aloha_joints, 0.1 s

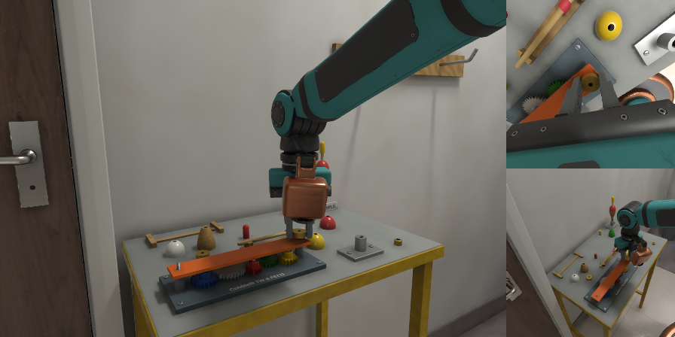R joints -28 -5 116 0 69 -155, 523 242 59, 0 0 -100, 6 -100 0, 26. Camera -78 287 289, 98 7 -17, 6 -100 -2
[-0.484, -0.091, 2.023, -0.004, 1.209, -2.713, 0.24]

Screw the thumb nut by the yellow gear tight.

[-0.487, -0.092, 2.025, -0.008, 1.206, -2.129, 0.00]
